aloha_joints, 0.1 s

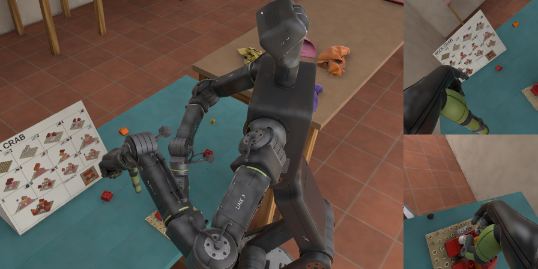R joints 53 10 -92 98 -117 51 162, 273 136 61, 1 0 -100, -24 97 -1, 12, tips 17 28 104, 18 67 108, 7 43 74, -10 40 66, -21 39 59. L joints 58 82 -43 128 84 -70 19, 400 288 335, 0 0 -100, -90 44 0, 72, tips 15 12 123, 15 -105 124, 6 -44 74, -10 -40 66, -22 -40 59. Torso joints 476. Base. Camera 29 981 1164, 17 -74 -65, -97 -25 4
[1.004, 1.427, -0.743, 2.226, 1.469, -1.215, 0.336, 0.75, 0.015, 0.012, 0.123, 0.015, -0.105, 0.124, 0.006, -0.044, 0.074, -0.010, -0.040, 0.066, -0.022, -0.040, 0.059, 0.933, 0.170, -1.611, 1.706, -2.036, 0.898, 2.826, 0.13, 0.017, 0.028, 0.104, 0.018, 0.067, 0.108, 0.007, 0.043, 0.074, -0.010, 0.040, 0.066, -0.021, 0.039, 0.059, 0.476, 0.000, 0.000, 0.000]

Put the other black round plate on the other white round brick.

[1.004, 1.428, -0.743, 2.223, 1.471, -1.215, 0.334, 0.74, 0.015, 0.012, 0.123, 0.015, -0.105, 0.124, 0.006, -0.044, 0.075, -0.010, -0.040, 0.066, -0.021, -0.040, 0.059, 0.923, 0.169, -1.617, 1.691, -2.035, 0.886, 2.813, 0.15, 0.017, 0.026, 0.108, 0.017, 0.066, 0.108, 0.007, 0.043, 0.074, -0.010, 0.041, 0.065, -0.021, 0.039, 0.059, 0.475, 0.000, 0.000, 0.000]
